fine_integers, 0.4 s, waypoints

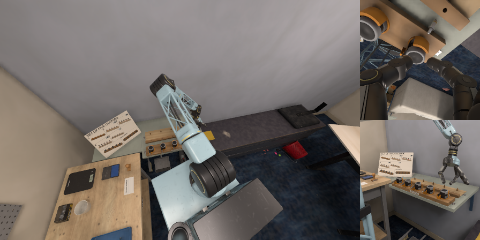R 509 -286 992, -31 5 -95, 24 -96 -13, 24, tips 0 -25 175, 30 125 157, 0 23 178, -30 125 157. Base. Camera 6 168 2048, 54 -28 -79, -47 -89 0
50917,-28553,99150,-29843,-4040,4721,2426,0,-2499,17534,3034,12488,15686,0,2256,17780,-3034,12450,15688,0,0,0

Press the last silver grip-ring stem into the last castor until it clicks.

53208,-29463,97304,-29365,2593,6427,2417,0,-2559,17539,3034,12394,15754,0,2324,17785,-3034,12455,15700,15,-1,0
